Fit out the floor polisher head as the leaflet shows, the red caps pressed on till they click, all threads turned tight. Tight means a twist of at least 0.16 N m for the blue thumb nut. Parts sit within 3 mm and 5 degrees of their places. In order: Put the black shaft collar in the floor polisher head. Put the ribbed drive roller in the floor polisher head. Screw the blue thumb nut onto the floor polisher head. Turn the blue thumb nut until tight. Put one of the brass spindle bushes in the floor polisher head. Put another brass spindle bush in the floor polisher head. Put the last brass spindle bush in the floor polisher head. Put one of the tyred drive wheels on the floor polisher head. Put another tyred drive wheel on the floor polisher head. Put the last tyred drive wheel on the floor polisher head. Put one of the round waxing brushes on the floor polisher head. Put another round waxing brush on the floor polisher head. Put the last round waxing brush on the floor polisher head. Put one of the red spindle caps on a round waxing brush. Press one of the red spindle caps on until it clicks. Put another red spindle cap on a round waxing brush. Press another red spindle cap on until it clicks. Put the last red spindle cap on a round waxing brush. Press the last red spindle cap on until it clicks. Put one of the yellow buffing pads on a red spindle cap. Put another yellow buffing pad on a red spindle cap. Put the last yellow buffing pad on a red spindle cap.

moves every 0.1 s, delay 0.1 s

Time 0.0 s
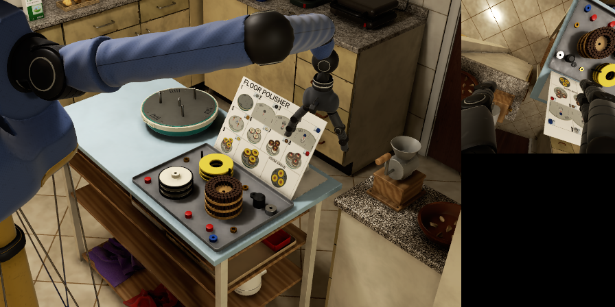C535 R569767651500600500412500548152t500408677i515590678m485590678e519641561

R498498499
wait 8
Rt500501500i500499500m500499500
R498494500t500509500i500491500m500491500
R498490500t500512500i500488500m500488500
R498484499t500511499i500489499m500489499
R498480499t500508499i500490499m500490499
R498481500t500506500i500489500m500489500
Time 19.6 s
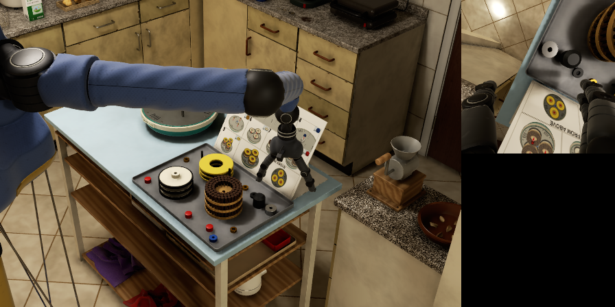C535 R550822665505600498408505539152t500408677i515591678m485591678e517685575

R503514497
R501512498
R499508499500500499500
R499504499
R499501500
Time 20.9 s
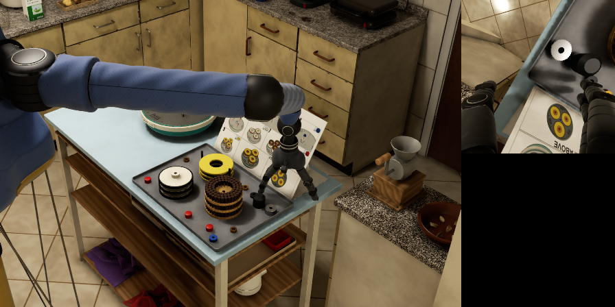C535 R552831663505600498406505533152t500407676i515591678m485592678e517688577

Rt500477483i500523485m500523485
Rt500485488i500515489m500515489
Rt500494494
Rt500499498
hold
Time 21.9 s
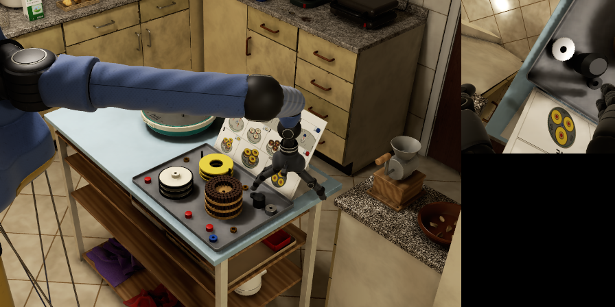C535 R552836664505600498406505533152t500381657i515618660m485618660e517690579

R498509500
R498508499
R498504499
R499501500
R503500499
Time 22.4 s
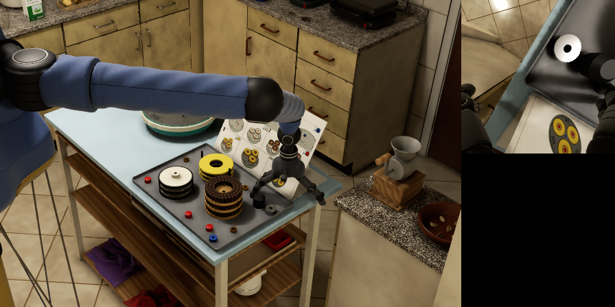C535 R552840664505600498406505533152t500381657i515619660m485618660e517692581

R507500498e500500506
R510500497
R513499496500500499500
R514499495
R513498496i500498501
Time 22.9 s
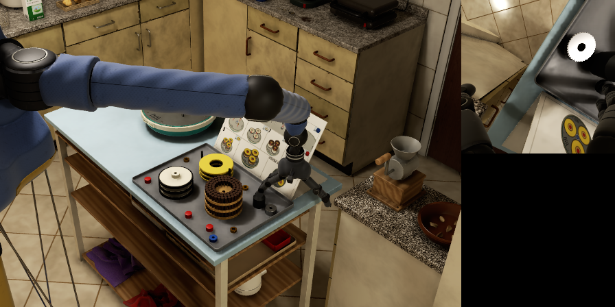C535 R558841662504600499406504533152t500381657i515620659m485618660e518692582

R507498498
R502497499i500498501
R499495499
R499492499
R499488499
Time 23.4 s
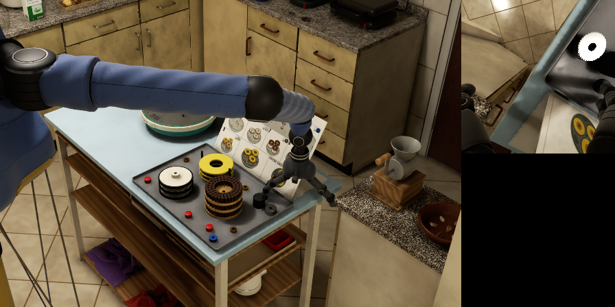C535 R561840662504600499406504533152t500381657i515617661m485618660e518692582

R498484500i500501500
R498483500i500502499
R498484500
R499489499
R499494500
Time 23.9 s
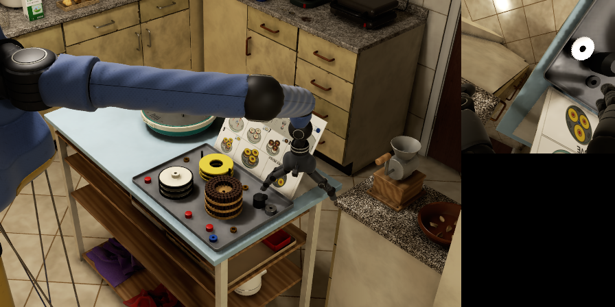C535 R561833662505600499406505533152t500381657i515619660m485618660e517689578

R499497500
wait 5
R499498499
hold
hold
hold
R498498499t500501501i500499501m500499501
Rt500507507i500492506m500493506
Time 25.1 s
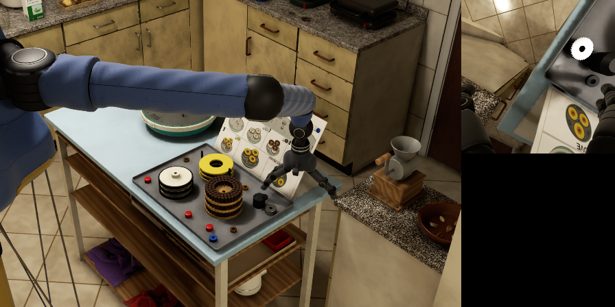C535 R561832662505600498406505533152t500381657i515619660m485618660e517689578

Rt500517513i500482512m500483512
Rt500523516i500476515m500476515
Rt500519513i500480512m500479512
Rt500512508
Rt500505503
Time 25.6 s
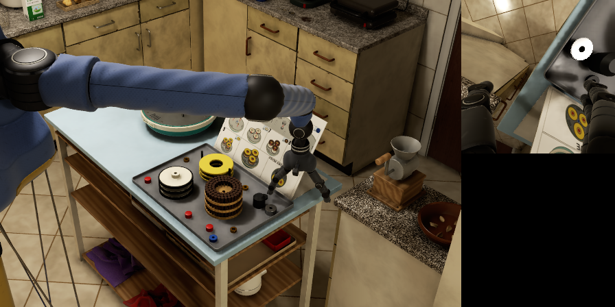C535 R561832661505600498406505533152t500405675i515594676m485594676e517689578

Rm500498501
hold
R499497500t500508500i500491500m500491500
R499495500t500512500i500488500m500488500
R498493500t500511500i500489500m500489500
R496490499t500508500i500489500m500489500
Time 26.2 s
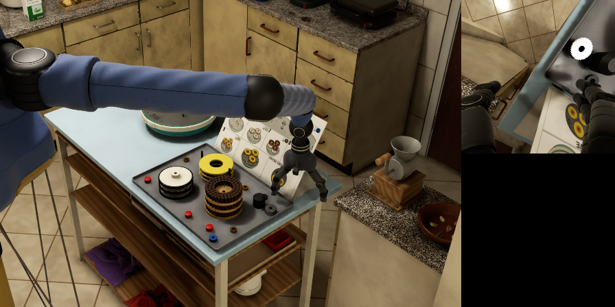C535 R561831662505600499406505533140t500418677i515580678m485580678e517689578

R494489500t500506500i500489500m500489500e501496502
R492489501500502500500t500506500i500489500m500489500
R490490502500504500500t500506500i500489500m500489500
R488491502500505501500t500507500i500489500m500489500
R487493502500506501500t500508499i500489500m500489500
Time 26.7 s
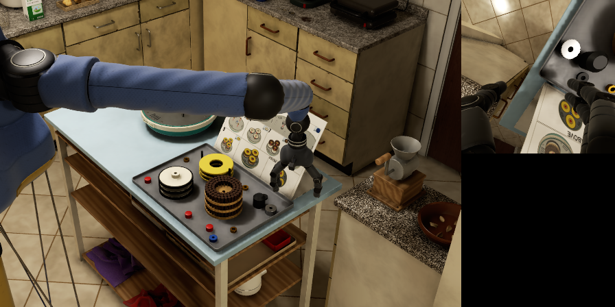C535 R557827662505600499407505536112t500429677i515564678m485563678e517687576

R487495502500506501500t500508499i500488500m500488500
R486497502500506501500t500508500i500488500m500488500
R486497502500506501500t500509500i500488495m500488495
R485497503500506501500t500510500i500488489m500488488
R485497503501506501500t500510500i500487483m500487483
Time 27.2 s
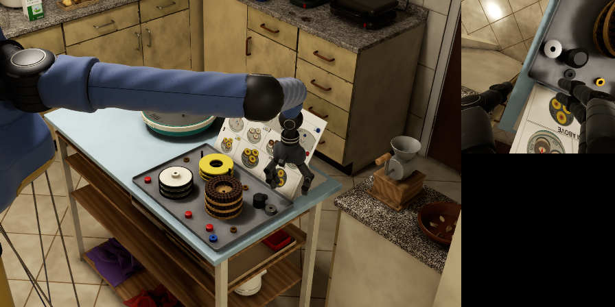C535 R551825663503600498412503547080t500442677i515544675m485544675e517687575

R486498502501506501500t500509498i500489487m500489487
R486498501500506501500t500512491i500490493m500490494
R485499502500506500500t500512486i500492498m500492498
R485499503500506500500t500512485
R486500502500505501500t500510490
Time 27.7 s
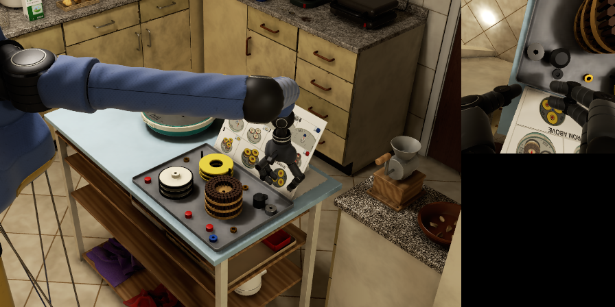C535 R543825665502600499418502557044t500461665i515527660m485527660e517688573

R486501502501505501500t500508496m500499500e501500503
R486502502501506501500t500506499
R486502502501506501500t500495504i500499500m500499500
R487504502500506501500t500502499i500495498m500495498
R488506502500506500500t500504499i500500501m500500501
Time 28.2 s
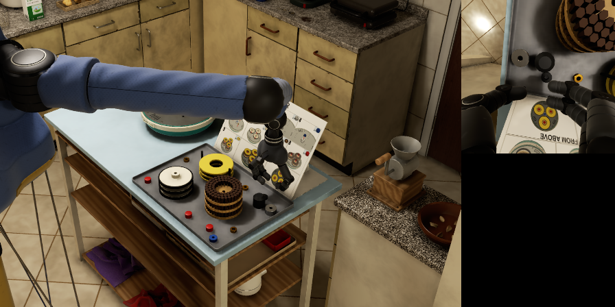C535 R537827666500600500424500565035t500468661i515525660m485525660e517688574

R489507502501505500500t500505498i500501500m500501500
R490509501501504500500i500502501
R492512500500503500500m500501500
R495513500
R497512501
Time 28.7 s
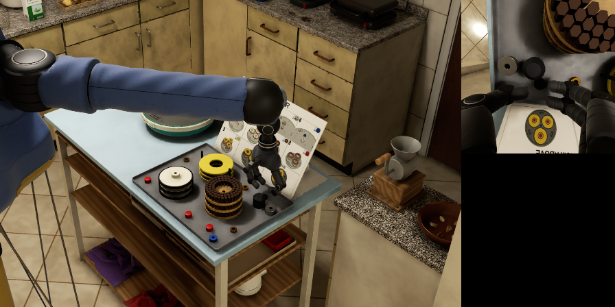C535 R532833667500600500430500571030t500473658i515525660m485525660e517690576

R498510500
R498507500
R499504500501500500500
R499503499
hold
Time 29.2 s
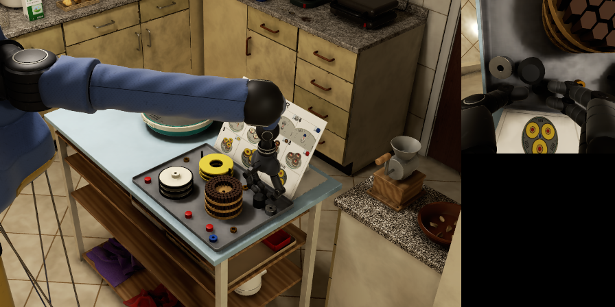C535 R532838667500600500430500571030t500473658i515525660m485525660e517692578

R498500499
hold
R499499500
hold
hold
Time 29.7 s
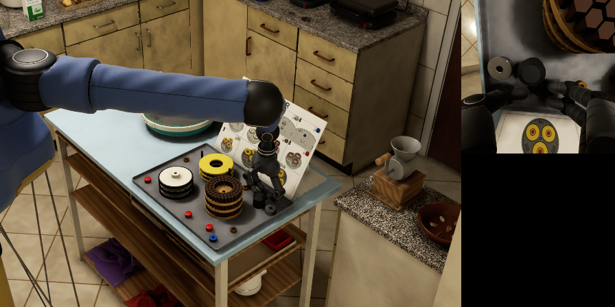C535 R532839667500600500430500571030t500473658i515525660m485525660e517693577

hold
R498499500
R498501500
R499504500
R499504500
R499504500
R499503500e501501508
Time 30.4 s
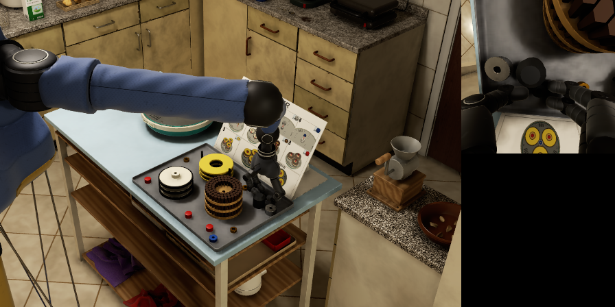C535 R532841667500600500430500571030t500473658i515525660m485525660e517694578

R499503500
R499502501
R498502500
R498498499
Ri500501501m500501501
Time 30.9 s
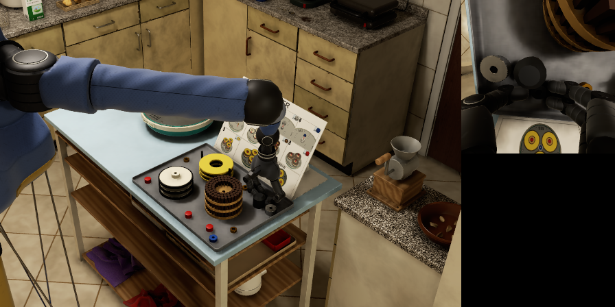C535 R532843668500600500430500571029t500473658i515525660m485525660e517694580

hold
Ri500501500
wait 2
R498497499t500505500i500495500m500495500
Ri500495500
R498497500t500505500i500495500m500495500
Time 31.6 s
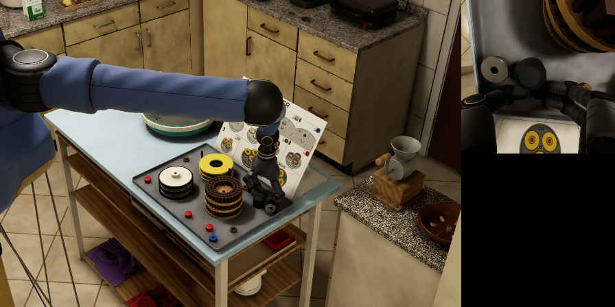C535 R532843667500600500430500571026t500475658i515523660m485523660e517694579

Rt500503500i500495500m500495500
Rt500502500i500495500m500495500
Rt500503500i500495500m500495500
Rt500499500i500495500m500498500
R499498499t500501499i500499499m500499499
Rt500503498i500498498m500498498
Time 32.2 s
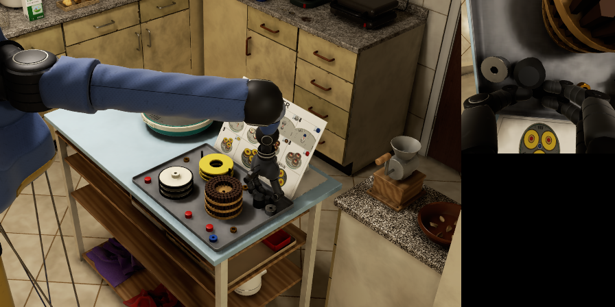C535 R532842668500600500430500571016t500479659i515517661m485517661e517693579

hold
Rt500504498i500497498m500496498
Rm500496499
Rt500504499
hold
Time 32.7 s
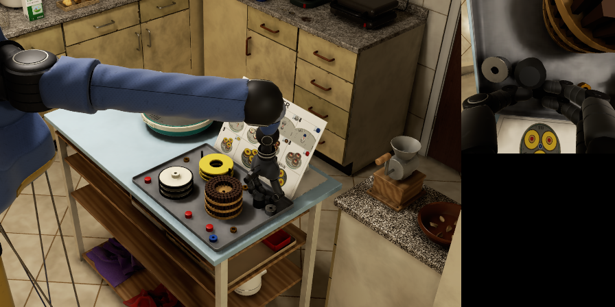C535 R532842667500600500430500571015t500479658i515517660m485517660e517693579

R499498500
hold
R499499500
hold
hold
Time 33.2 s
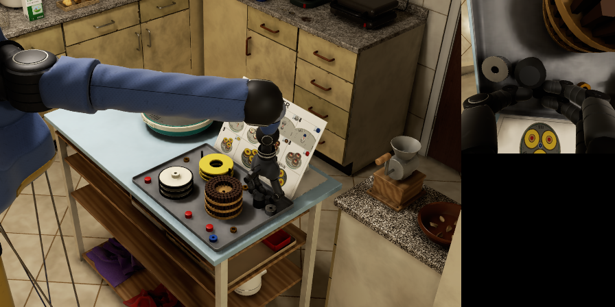C535 R532842668500600500430500571015t500479658i515517660m485517661e517693579

R499493500m500496498
R498486501i500496498
R496478503i500497499
R493472507
R487469517499497500500
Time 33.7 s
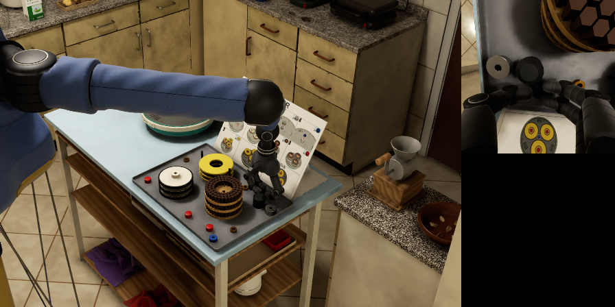C535 R532837668500600501430500571015t500479659i515517660m485517661e517692578

R480471528499493500500t500504498i500496499e502491522
R475475538499490500500i500496498m500495497e502491533
R471479542499488500500t500505498e502492539
R470482544500488500500e500492541
R469484544500488500500
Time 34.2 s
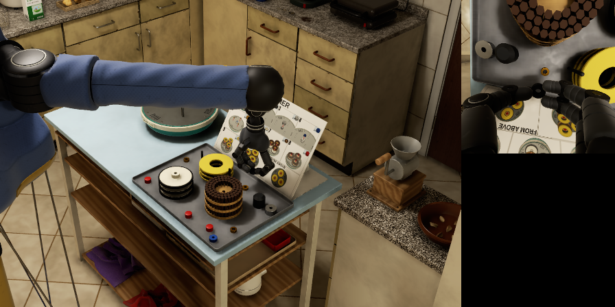C535 R521824684500600500420500561015t500479659i515516660m485516660e518687589

R468486545500488501500
R468488544500488501500
R469488544500488500500e494496546
R469488545500487500500e492495548
R468488546500488500500e491494547
